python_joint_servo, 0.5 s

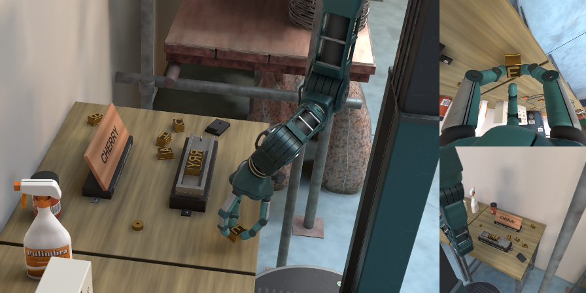R joints -69 -4 100 -32 -109 -40, 254 254 806, 22 26 -94, -32 93 18, 32, tips 0 -20 153, 20 12 154, -25 14 152. Torso joints 749. Camera 227 1406 1791, 5 -83 -56, -99 -11 6
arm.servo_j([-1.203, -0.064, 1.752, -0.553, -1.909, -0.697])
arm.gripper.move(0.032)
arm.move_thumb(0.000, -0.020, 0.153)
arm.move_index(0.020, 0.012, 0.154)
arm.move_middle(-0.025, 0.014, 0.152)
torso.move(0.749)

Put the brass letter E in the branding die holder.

arm.servo_j([-0.941, -0.259, 2.130, -0.606, -1.956, -0.749])
arm.gripper.move(0.017)
arm.move_thumb(0.000, -0.008, 0.147)
arm.move_index(0.003, 0.002, 0.147)
